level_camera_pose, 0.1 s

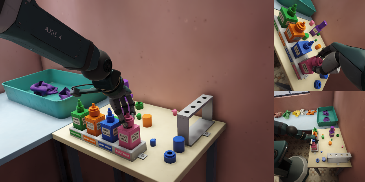R -56 354 691, 17 98 -4, 28 -1 96, 30, tips 14 25 124, 24 69 125, 6 70 125. Base. Camera 1269, -3 35 93, 100 7 0
R486588423517598496528499596030t500500500i500500500m500500500 B500500500

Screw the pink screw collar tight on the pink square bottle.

R486589422493600507562499578015t502513497i499495499m500494499
